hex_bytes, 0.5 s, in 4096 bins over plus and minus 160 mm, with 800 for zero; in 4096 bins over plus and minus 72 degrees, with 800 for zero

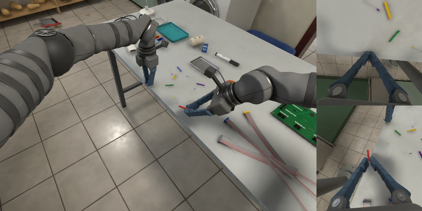R 109 517 399, -58 76 27, 42 0 91, 5. L -46 572 605, 0 100 0, 52 0 -85, 0. Camera 584, -1 77 63, 100 1 0

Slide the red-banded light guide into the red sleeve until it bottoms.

800800800800800800FF98057FC70A804805856FFF
